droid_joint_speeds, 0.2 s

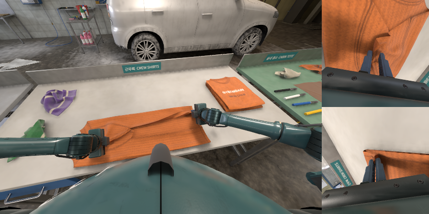R joints 53 48 -86 98 -164 43 -20, 551 -202 853, 70 14 -70, -69 -12 -71, 4. L joints 70 67 -117 130 -160 65 9, 357 278 855, 47 9 -88, 87 16 47, 18. Torso joints 465. Base. Head 0 48. Camera 108 0 1391, 67 0 -74, 0 -100 0

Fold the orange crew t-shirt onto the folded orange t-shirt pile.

[0.01, 0.02, 0.00, 0.03, 0.02, 0.01, -0.01, 0.62, 0.02, 0.04, 0.01, 0.03, 0.02, -0.01, -0.02, 0.62, 0.000, 0.000, 0.000, 0.00, 0.00, 0.00]
